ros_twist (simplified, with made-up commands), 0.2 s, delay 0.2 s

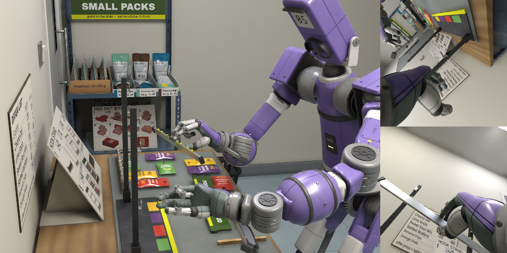R 602 -35 279, 96 -6 -27, 27 -9 96, 15, tips 15 31 124, 24 61 125, 7 61 126, -10 42 56. L 766 267 252, 99 -11 11, 10 99 11, 40, tips 15 -19 125, 24 -74 125, 7 -74 125, -10 -40 66. Base. Camera 1155 1153 757, -43 -85 -31, -90 44 2

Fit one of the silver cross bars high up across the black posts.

right_twist: {linear: {x: 0.161, y: -0.042, z: 0.152}, angular: {x: -0.27, y: -0.66, z: -0.35}}
right_gripper: {position: 0.000}
right_thumb: {thumb_x: 0.000, thumb_y: 0.000, thumb_z: 0.000}
right_index: {index_x: 0.000, index_y: 0.000, index_z: 0.000}
right_middle: {middle_x: 0.000, middle_y: 0.000, middle_z: 0.000}
right_ring: {ring_x: 0.000, ring_y: 0.000, ring_z: 0.000}
left_twist: {linear: {x: 0.000, y: 0.000, z: 0.000}, angular: {x: 0.00, y: 0.00, z: 0.00}}
left_gripper: {position: 0.040}
left_thumb: {thumb_x: 0.000, thumb_y: 0.000, thumb_z: 0.000}
left_index: {index_x: 0.000, index_y: 0.000, index_z: 0.000}
left_middle: {middle_x: 0.000, middle_y: 0.000, middle_z: 0.000}
left_ring: {ring_x: 0.000, ring_y: 0.000, ring_z: 0.000}
cmd_vel: {linear: {x: 0.000, y: 0.000}, angular: {z: 0.00}}
